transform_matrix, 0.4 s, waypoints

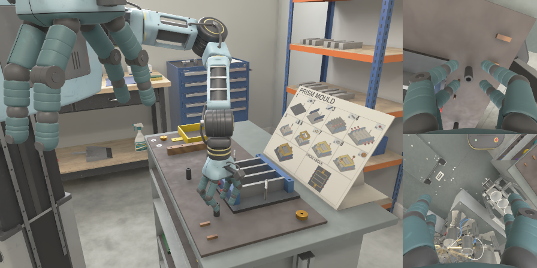R 428 -196 456, 0 0 -100, 0 100 0, 112, tips 19 -66 131, 19 66 131, -19 66 131, -19 -66 131. L 369 236 69, 0 0 -100, -49 -87 0, 32, tips 18 24 131, 19 -24 131, -19 -24 131, -19 24 131. Base. Camera 658 -402 539, -44 82 -37, 89 46 -3
right matrix: -1.000 0.002 0.002 0.428 0.002 1.000 0.000 -0.196 -0.002 0.000 -1.000 0.456; gripper: 0.112; thumb: 0.019 -0.066 0.131; index: 0.019 0.066 0.131; middle: -0.019 0.066 0.131; ring: -0.019 -0.066 0.131
left matrix: 0.872 -0.490 0.000 0.369 -0.490 -0.872 -0.004 0.236 0.002 0.004 -1.000 0.069; gripper: 0.032; thumb: 0.018 0.024 0.131; index: 0.019 -0.024 0.131; middle: -0.019 -0.024 0.131; ring: -0.019 0.024 0.131
base: 0.000 0.000 0.000

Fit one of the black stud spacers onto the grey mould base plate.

right matrix: -1.000 0.002 0.001 0.428 0.002 1.000 0.000 -0.196 -0.001 0.000 -1.000 0.456
left matrix: 0.876 -0.483 -0.002 0.370 -0.482 -0.876 0.006 0.238 -0.004 -0.005 -1.000 0.051; gripper: 0.022; thumb: 0.018 0.022 0.130; index: 0.019 -0.019 0.130; middle: -0.019 -0.021 0.130; ring: -0.019 0.019 0.130
